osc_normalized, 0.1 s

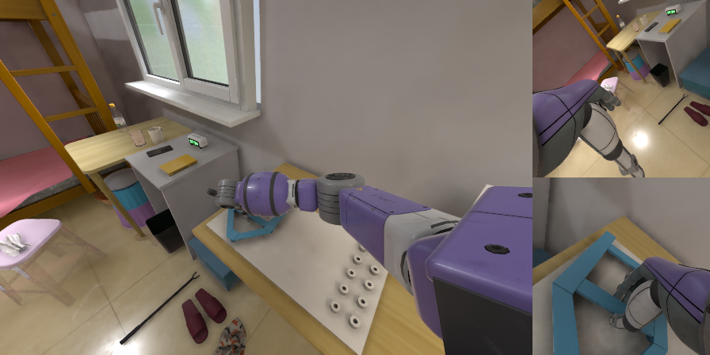R 569 -271 36, 0 0 -100, 36 -93 0, 22, tips 15 28 125, 24 64 126, 6 65 126, -10 40 66. L 295 456 366, 0 0 -100, -100 0 0, 96, tips 15 12 123, 21 -106 124, 4 -106 125, -13 -107 122. Base. Head -34 38. Camera 138 -48 593, 65 -44 -62, -56 -83 0

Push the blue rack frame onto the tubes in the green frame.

[0.000, 0.000, 0.000, 0.000, 0.000, 0.000, 0.86, 0.003, 0.056, -0.008, -0.002, -0.037, -0.002, 0.000, 0.004, -0.011, 0.000, 0.000, -0.006, 0.000, 0.000, 0.000, 0.000, 0.000, 0.000, -1.00, 0.000, 0.000, 0.000, 0.000, 0.000, 0.000, 0.000, 0.000, 0.000, 0.000, 0.000, 0.000, 0.000, 0.000, 0.000, 0.000, 0.000]
